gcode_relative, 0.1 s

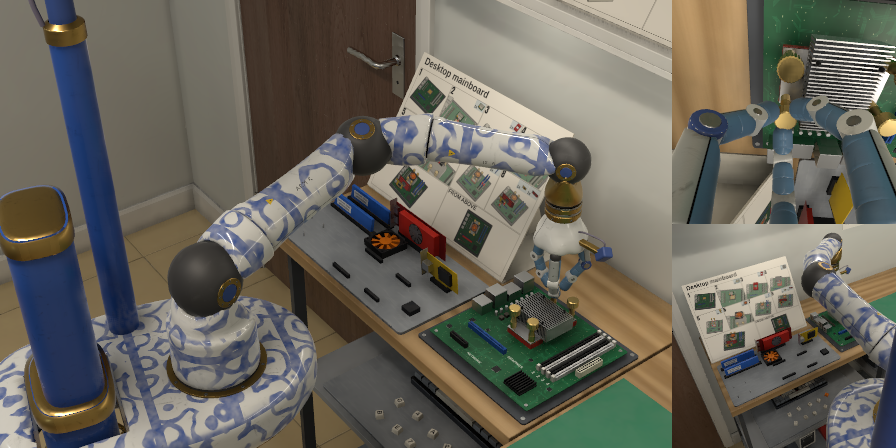R 655 -32 74, 2 0 -100, -98 20 -2, 14, tips 0 -13 145, 13 6 147, -16 8 147. Base. Camera -156 -1246 1212, 27 77 -57, 94 -35 -4

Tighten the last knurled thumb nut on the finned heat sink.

G91 G1 X-0.1 Y1.0 Z0.1 A0.0 B0.5 C0.8 S0.0
M100 (thumb) 0.0 -3.9 1.6
M100 (index) 5.9 0.8 3.1
M100 (middle) -6.1 2.3 3.4
